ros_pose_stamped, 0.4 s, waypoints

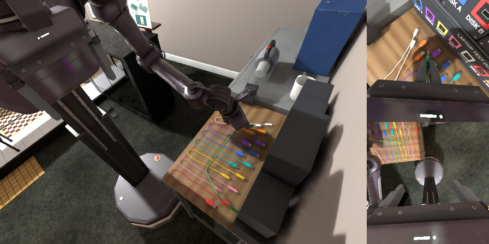R 308 -5 495, 0 0 -100, 0 -100 0, 110. L 496 361 114, 37 38 -85, 72 -69 0, 7. Base. Camera 627 -61 676, -49 41 -77, 77 61 -16
right_pose: {position: {x: 0.3082, y: -0.0046, z: 0.4950}, orientation: {x: 1.000, y: 0.000, z: -0.001, w: 0.001}}
right_gripper: {position: 0.1100}
left_pose: {position: {x: 0.4963, y: 0.3612, z: 0.1144}, orientation: {x: -0.885, y: -0.377, z: -0.253, w: 0.108}}
left_gripper: {position: 0.0072}
base: {forward: 0.0000, left: 0.0000, turn_left: 0.000}

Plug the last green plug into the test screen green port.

left_pose: {position: {x: 0.5248, y: 0.2896, z: 0.1625}, orientation: {x: -0.946, y: -0.152, z: -0.282, w: 0.043}}
left_gripper: {position: 0.0000}
base: {forward: 0.0001, left: -0.0001, turn_left: 0.000}
